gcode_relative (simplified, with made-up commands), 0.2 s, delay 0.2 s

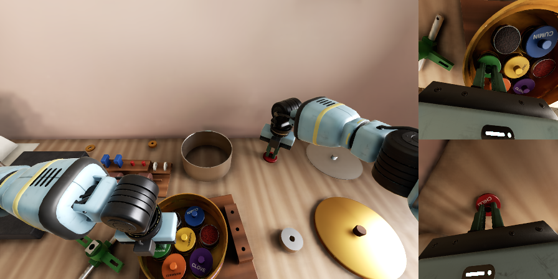R 633 -246 23, 0 0 -100, -50 -86 0, 14. L 302 123 74, 1 0 -100, 1 -100 0, 15. Base. Head 0 44. Camera 163 0 555, 72 0 -69, 0 -100 0

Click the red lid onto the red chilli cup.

T1 G91 G1 X-7.2 Y6.3 Z36.5 A0.0 B0.0 C0.5 S7.2
T2 G91 G1 X0.0 Y-0.8 Z14.4 A0.0 B0.0 C0.0 S27.6
